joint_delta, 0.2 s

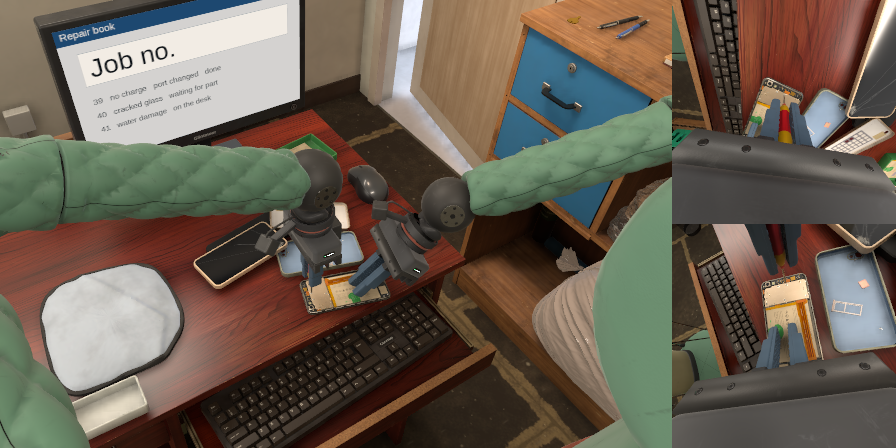R joints 79 64 -112 121 87 -25 -27, 608 -193 21, 17 66 -73, 97 -25 0, 13. L joints 92 15 -113 105 85 -67 -2, 642 -118 58, 0 -2 -100, 100 -6 0, 13. Torso joints 662. Base. Camera 95 211 824, 58 -40 -71, -53 -85 4

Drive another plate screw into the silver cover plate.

R501499499500496496506501 L498502507502496491782487 T496 B500500500
